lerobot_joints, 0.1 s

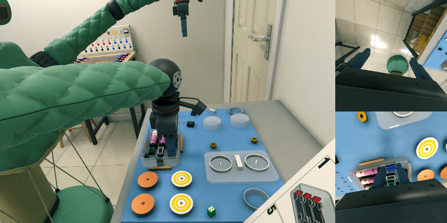R joints 121 50 -121 116 -75 76 61, 691 -241 37, 0 0 -100, -4 -100 0, 32. L joints 127 52 -109 97 113 -98 43, 762 339 259, 0 0 -100, 0 -100 0, 110. Torso joints 451. Base. Camera 738 -693 402, -9 87 -48, 99 4 -11
{"right_j1.pos": 121.1, "right_j2.pos": 50.4, "right_j3.pos": -120.6, "right_j4.pos": 115.9, "right_j5.pos": -75.2, "right_j6.pos": 76.5, "right_j7.pos": 60.6, "right_grip.pos": 29, "left_j1.pos": 126.7, "left_j2.pos": 52.0, "left_j3.pos": -108.6, "left_j4.pos": 96.6, "left_j5.pos": 112.8, "left_j6.pos": -98.1, "left_j7.pos": 42.6, "left_grip.pos": 100, "t1.pos": 451.0, "forward.pos": 0.0, "left.pos": 0.0, "turn_left.pos": 0.0}

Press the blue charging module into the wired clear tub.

{"right_j1.pos": 121.2, "right_j2.pos": 50.4, "right_j3.pos": -120.6, "right_j4.pos": 116.0, "right_j5.pos": -75.2, "right_j6.pos": 76.5, "right_j7.pos": 60.6, "right_grip.pos": 38, "left_j1.pos": 126.7, "left_j2.pos": 52.0, "left_j3.pos": -108.6, "left_j4.pos": 96.6, "left_j5.pos": 112.8, "left_j6.pos": -98.1, "left_j7.pos": 42.6, "left_grip.pos": 100, "t1.pos": 451.0, "forward.pos": 0.0, "left.pos": 0.0, "turn_left.pos": 0.0}
